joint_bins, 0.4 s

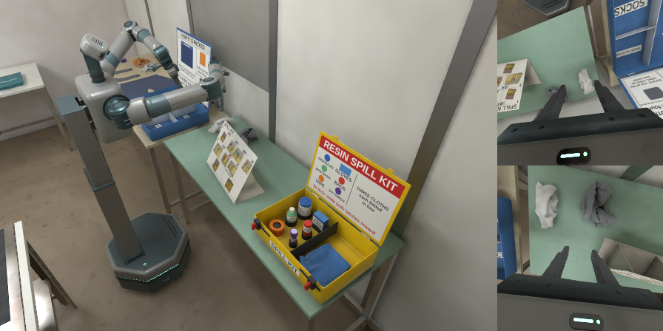R joints 98 21 -99 84 -81 85 61, 666 -77 1140, -1 0 -100, 2 -100 0, 56. L joints 119 36 -105 129 -89 75 -98, 523 123 1228, 30 -5 -95, 17 98 0, 70. Torso joints 854. Base. Camera -166 -1659 2094, 43 65 -63, 82 -57 -4

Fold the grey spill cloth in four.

106 115 123 85 117 115 99 111 128 128 128 128 128 128 128 140 128 128 128 128
